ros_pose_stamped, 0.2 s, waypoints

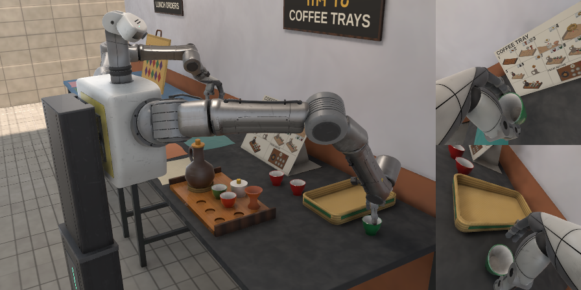R 722 -405 78, -1 -1 -100, 76 65 -1, 83, tips 11 1 134, 26 100 136, 7 101 135, -11 44 71. L 639 426 303, 1 0 -100, -98 -21 -1, 49, tips 13 -17 134, 26 -82 136, 7 -83 135, -11 -47 60. Base. Camera -377 -1197 828, 50 79 -36, 84 -55 -4
right_pose: {position: {x: 0.7219, y: -0.4046, z: 0.0780}, orientation: {x: -0.416, y: -0.909, z: 0.006, w: 0.000}}
right_gripper: {position: 0.0829}
right_thumb: {thumb_x: 0.0105, thumb_y: 0.0014, thumb_z: 0.1339}
right_index: {index_x: 0.0260, index_y: 0.1004, index_z: 0.1356}
right_middle: {middle_x: 0.0072, middle_y: 0.1006, middle_z: 0.1351}
right_ring: {ring_x: -0.0107, ring_y: 0.0436, ring_z: 0.0710}
left_pose: {position: {x: 0.6387, y: 0.4263, z: 0.3034}, orientation: {x: -0.779, y: 0.627, z: -0.003, w: 0.001}}
left_gripper: {position: 0.0492}
left_thumb: {thumb_x: 0.0130, thumb_y: -0.0167, thumb_z: 0.1341}
left_index: {index_x: 0.0260, index_y: -0.0817, index_z: 0.1356}
left_middle: {middle_x: 0.0071, middle_y: -0.0825, middle_z: 0.1350}
left_ring: {ring_x: -0.0107, ring_y: -0.0470, ring_z: 0.0601}
base: {forward: 0.0000, left: 0.0000, turn_left: 0.000}

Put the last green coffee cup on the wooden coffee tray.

right_pose: {position: {x: 0.7219, y: -0.4046, z: 0.0530}, orientation: {x: -0.419, y: -0.908, z: 0.001, w: -0.004}}
right_gripper: {position: 0.0833}
right_thumb: {thumb_x: 0.0102, thumb_y: 0.0012, thumb_z: 0.1339}
right_index: {index_x: 0.0259, index_y: 0.1006, index_z: 0.1356}
right_middle: {middle_x: 0.0071, middle_y: 0.1008, middle_z: 0.1351}
right_ring: {ring_x: -0.0107, ring_y: 0.0436, ring_z: 0.0711}
left_pose: {position: {x: 0.6383, y: 0.4266, z: 0.3036}, orientation: {x: -0.778, y: 0.629, z: -0.004, w: 0.001}}
left_gripper: {position: 0.0346}
left_thumb: {thumb_x: 0.0130, thumb_y: -0.0257, thumb_z: 0.1331}
left_index: {index_x: 0.0248, index_y: -0.0772, index_z: 0.1345}
left_middle: {middle_x: 0.0072, middle_y: -0.0775, middle_z: 0.1338}
left_ring: {ring_x: -0.0107, ring_y: -0.0471, ring_z: 0.0601}
base: {forward: 0.0000, left: 0.0002, turn_left: 0.000}
